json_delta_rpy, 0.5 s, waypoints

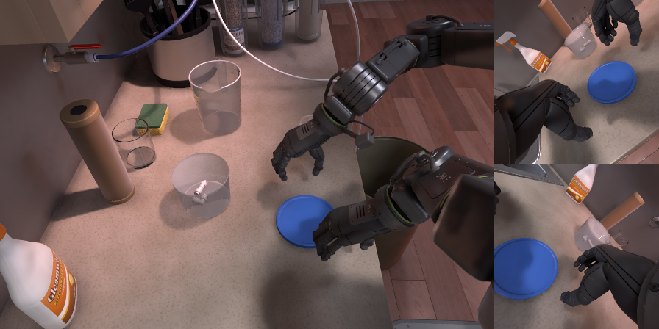R 483 -218 972, -1 -1 -100, 99 15 -1, 50, tips 13 8 105, 18 71 105, 3 71 105, -10 71 102, -23 73 92. L 416 -59 973, 0 0 -100, -100 7 0, 50, tips 13 -8 105, 18 -71 106, 3 -70 105, -10 -71 102, -23 -73 92. Camera 522 270 1506, 9 -69 -72, -100 -6 -7

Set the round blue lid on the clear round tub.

{"right": {"position": {"x": 1.0, "y": 3.0, "z": -23.9}, "rotation": {"roll": 0.2, "pitch": -0.3, "yaw": 0.1}, "thumb": {"thumb_x": 0.2, "thumb_y": -0.7, "thumb_z": 0.2}, "index": {"index_x": 0.0, "index_y": 0.0, "index_z": -0.8}, "middle": {"middle_x": 0.0, "middle_y": -0.1, "middle_z": 0.0}, "ring": {"ring_x": 0.0, "ring_y": 0.6, "ring_z": 0.0}, "little": {"little_x": 0.3, "little_y": 0.3, "little_z": -0.3}}, "left": {"position": {"x": -2.2, "y": -2.6, "z": -25.3}, "rotation": {"roll": -0.2, "pitch": -0.2, "yaw": 0.0}, "thumb": {"thumb_x": 0.1, "thumb_y": 0.3, "thumb_z": 0.0}, "index": {"index_x": 0.0, "index_y": -0.1, "index_z": 0.0}, "middle": {"middle_x": 0.0, "middle_y": 0.2, "middle_z": 0.0}, "ring": {"ring_x": 0.0, "ring_y": 0.2, "ring_z": 0.0}, "little": {"little_x": 0.2, "little_y": 0.5, "little_z": -0.3}}}
